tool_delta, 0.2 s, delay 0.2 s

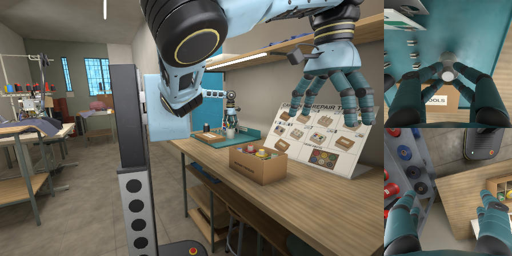R 270 58 360, 0 100 0, -20 0 98, 112, tips 19 -66 131, 19 66 131, -19 66 131, -19 -66 131. L 268 259 1253, 0 100 1, 44 0 -90, 16, tips 19 16 131, 19 -16 131, -19 -16 131, -19 16 131. Base. Camera 354, -1 20 98, 100 5 0

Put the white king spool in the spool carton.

R500500500 L500500501500500500491t500495500i500504500m500505500r500495500 B500500500
